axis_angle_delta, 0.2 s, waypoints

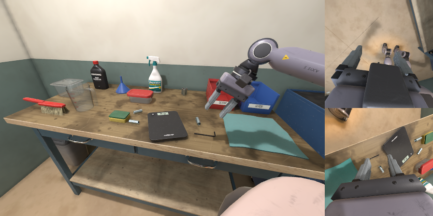R 363 -415 1062, 27 31 -91, 73 56 40, 48. L 484 369 1061, 0 0 -100, 0 -100 0, 94. Camera 135 -49 1290, 74 -46 -49, -53 -85 0

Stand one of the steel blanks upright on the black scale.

right position: 1.9 -0.7 -0.8; rotation: 0.42 -0.12 -0.90 20.5
left position: 0.0 0.0 0.0
